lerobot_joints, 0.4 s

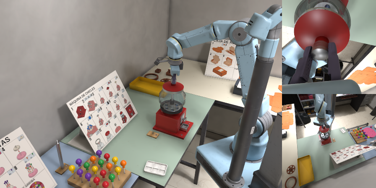R joints -23 14 7 103 -22 74 125, 445 215 299, 0 1 -100, 91 -42 0, 29. Torso joints 509. Base. Camera -616 843 918, 80 -33 -50, -38 -92 0
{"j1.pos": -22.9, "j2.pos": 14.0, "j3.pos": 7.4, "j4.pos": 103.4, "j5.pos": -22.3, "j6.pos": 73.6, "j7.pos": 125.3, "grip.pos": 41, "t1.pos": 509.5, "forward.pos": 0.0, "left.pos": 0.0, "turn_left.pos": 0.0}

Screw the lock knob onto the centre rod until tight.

{"j1.pos": -27.2, "j2.pos": 12.9, "j3.pos": 1.9, "j4.pos": 104.8, "j5.pos": -21.0, "j6.pos": 73.1, "j7.pos": 157.6, "grip.pos": 0, "t1.pos": 509.5, "forward.pos": 0.0, "left.pos": -0.1, "turn_left.pos": 0.0}
